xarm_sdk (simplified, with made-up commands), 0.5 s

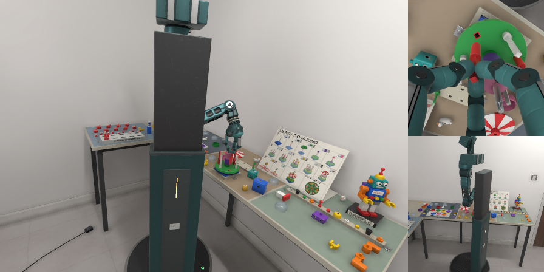R 40 -323 971, 0 0 -100, 92 40 0, 3, tips 0 -11 151, 6 4 151, -9 5 152. Base. Camera -943 82 1391, 92 -22 -32, -20 -98 9
arm.set_servo_cartesian([40.4, -323.4, 970.7, -179.9, 0.1, 113.4])
arm.set_gripper_position(15)
arm.move_thumb(0.0, -11.0, 151.5)
arm.move_index(6.5, 3.7, 151.4)
arm.move_middle(-9.0, 5.2, 151.5)
base.move(0.0, 0.0, 0.0)

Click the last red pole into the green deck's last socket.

arm.set_servo_cartesian([39.3, -319.0, 951.6, -179.9, 0.2, 112.5])
arm.set_gripper_position(0)
arm.move_thumb(0.0, -1.9, 146.6)
arm.move_index(-4.2, -3.1, 144.8)
arm.move_middle(2.0, -3.8, 144.5)
base.move(0.1, 0.0, 0.0)
